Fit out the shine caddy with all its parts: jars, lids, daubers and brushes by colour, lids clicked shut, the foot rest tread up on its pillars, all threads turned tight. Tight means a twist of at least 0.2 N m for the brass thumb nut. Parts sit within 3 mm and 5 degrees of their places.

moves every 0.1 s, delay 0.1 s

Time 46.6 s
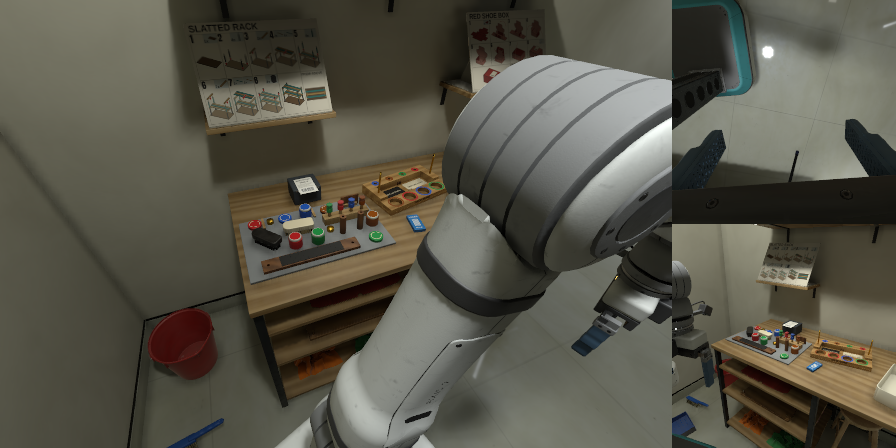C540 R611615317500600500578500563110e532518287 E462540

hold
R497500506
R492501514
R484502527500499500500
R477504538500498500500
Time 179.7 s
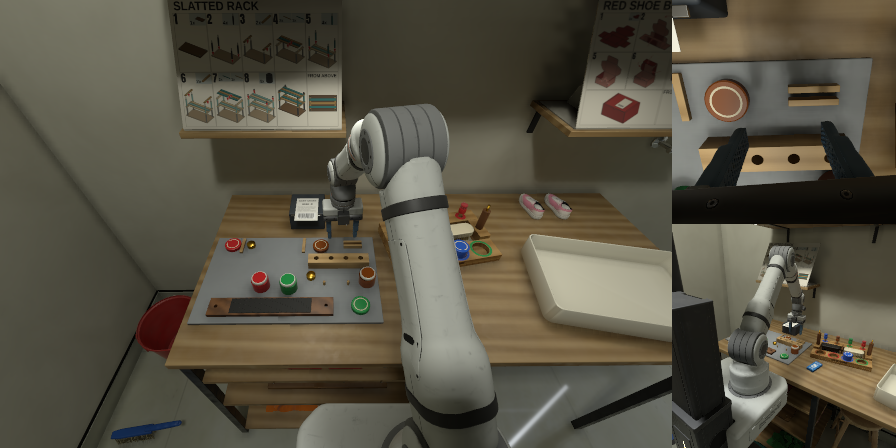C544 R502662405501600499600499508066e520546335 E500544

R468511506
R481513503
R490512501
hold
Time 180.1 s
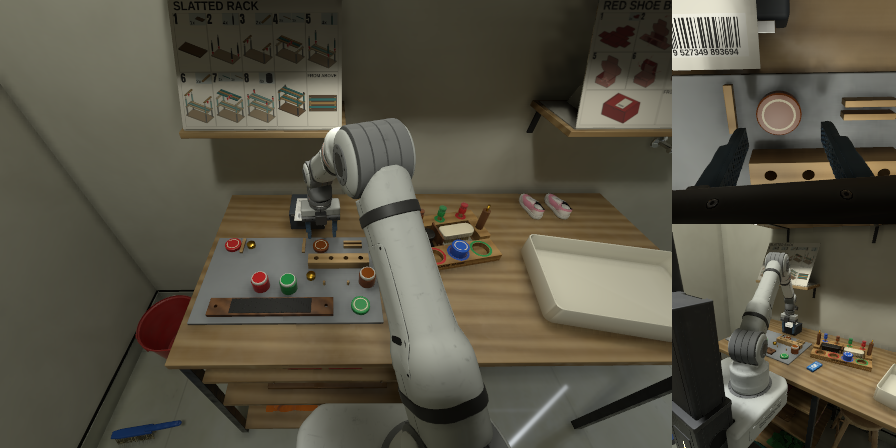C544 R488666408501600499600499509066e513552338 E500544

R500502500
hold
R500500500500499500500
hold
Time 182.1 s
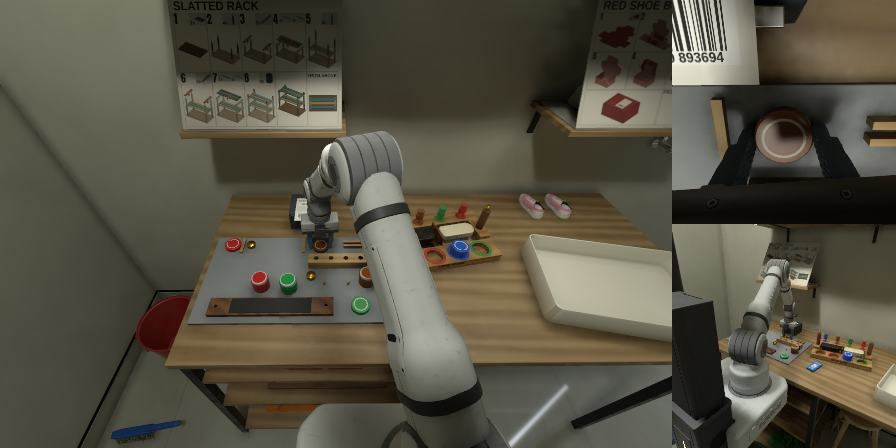C544 R488678408500600499600500510051e511559342 E500544

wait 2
R501491499
R504482497
R512471490
R521468481500499500500
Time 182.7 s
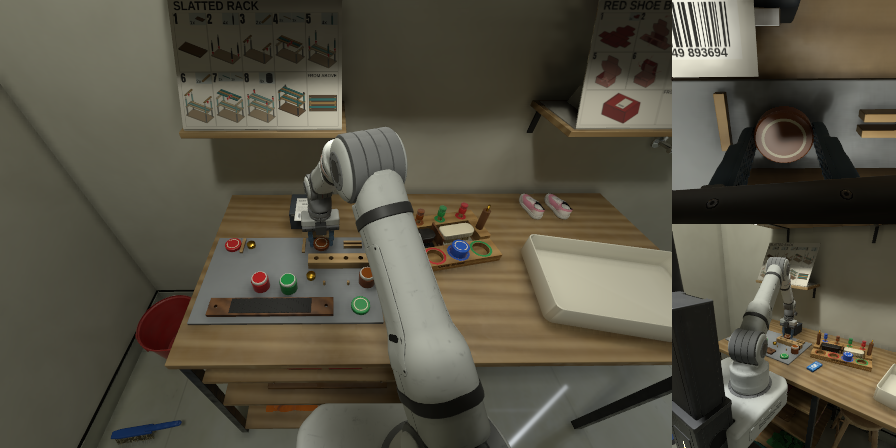C544 R489674407500600499600500510051e512556341 E500544

R530470471500498499500
R536477465500498499500
R540483463500497500500
R541487463499497500500
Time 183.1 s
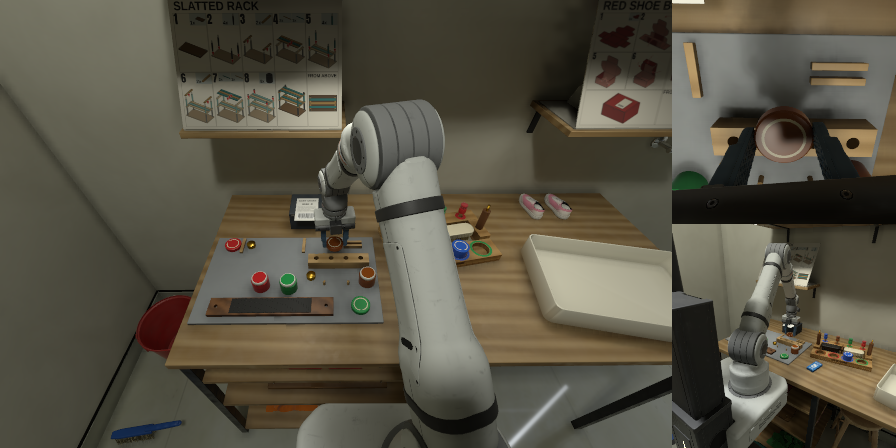C544 R501663396500600500599500512051e519543331 E500544

R540490464499497500500
R537492466
R532496470500498499500
R526500476
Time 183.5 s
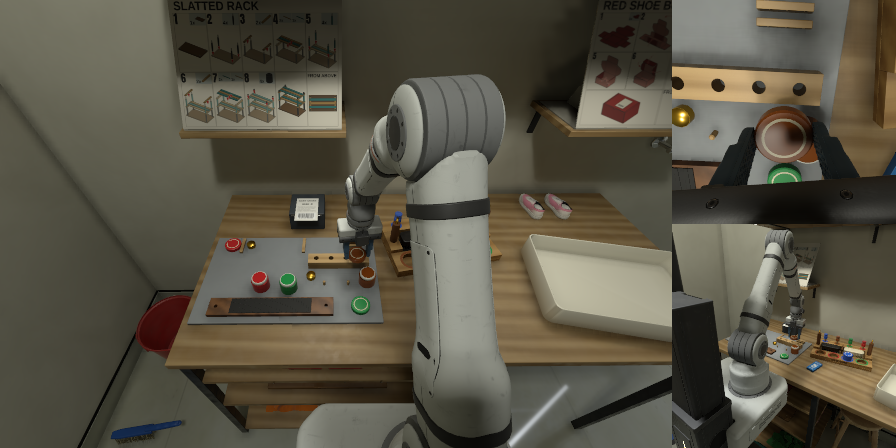C544 R517659382500600500599500516051e528533321 E500544

R516505485
R508508493499500500500
hold
R500503500
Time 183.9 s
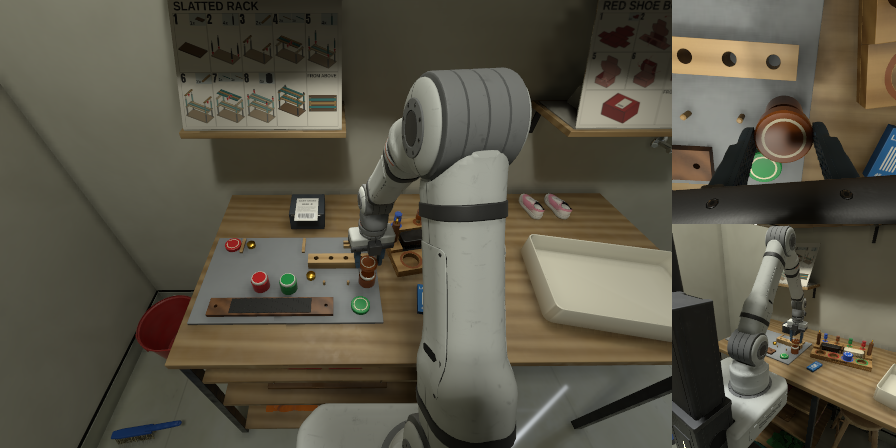C544 R523661376500600499599500517051e531530318 E500544

hold
hold
hold
R500505496
R501510493
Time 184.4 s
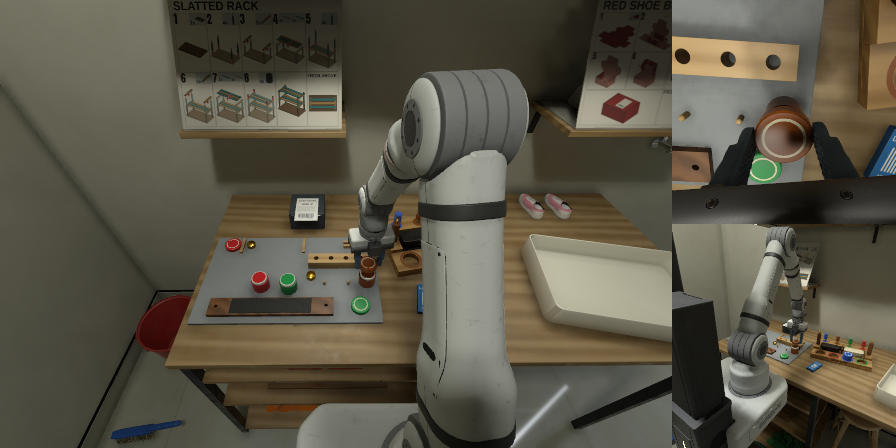C544 R523661376500600499599500517051e531531318 E500544

R501514494
R500515498
R500514499
R500513500
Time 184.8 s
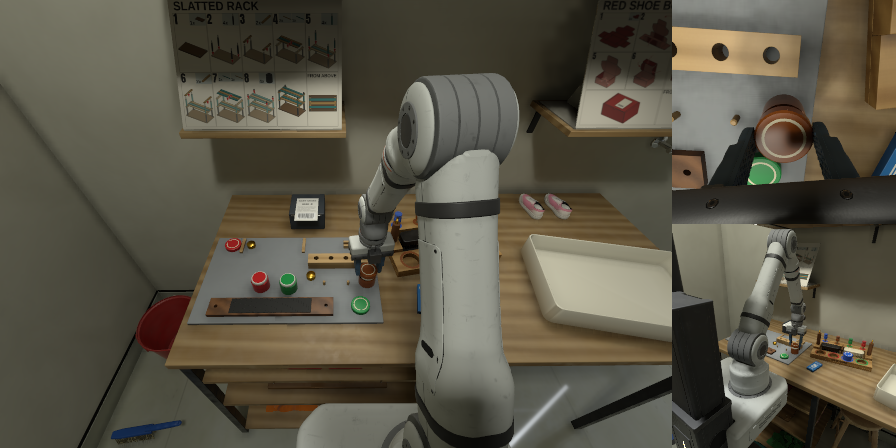C544 R523667374500600499599500517051e531532321 E500544

R500510500
R500509500
R500511500
R500512500
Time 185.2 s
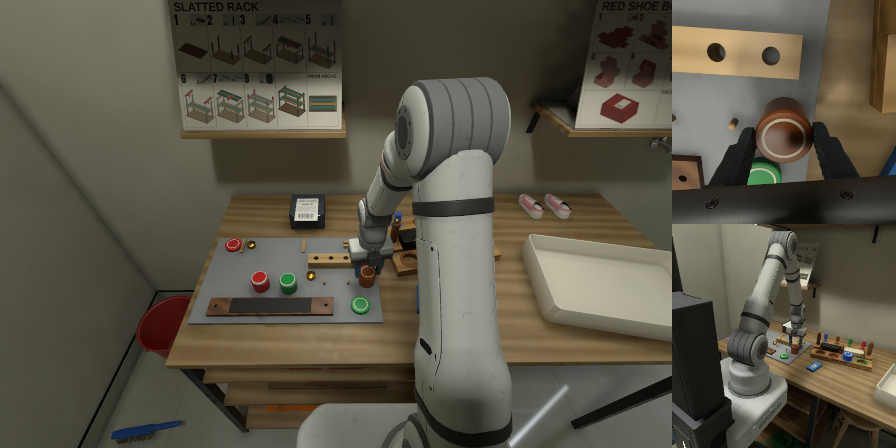C544 R523669375500600499599500517051e530534323 E500544

R500513500
hold
hold
hold
